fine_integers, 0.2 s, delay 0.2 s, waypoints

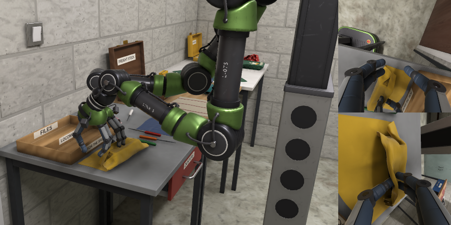R 477 38 852, -64 10 -77, -76 11 64, 0, tips 0 -7 146, 12 10 148, -12 9 148. L 472 204 897, 0 0 -100, 98 18 0, 40, tips 0 29 146, 12 -28 147, -12 -28 147. Base. Camera -102 1063 1381, 34 -88 -33, -93 -37 5
47687,3798,85178,16943,-19674,-7214,0,0,-716,14601,1151,985,14817,-1152,937,14766,47178,20370,89742,20145,24104,76,4005,0,2913,14555,1152,-2801,14696,-1152,-2804,14706,0,0,0

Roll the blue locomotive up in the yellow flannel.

47810,3819,85143,16892,-19671,-7135,0,0,-200,14452,1152,360,14630,-1151,237,14666,47214,20366,89727,20167,24058,144,3947,0,2920,14551,1152,-2813,14690,-1152,-2816,14700,20,7,-1
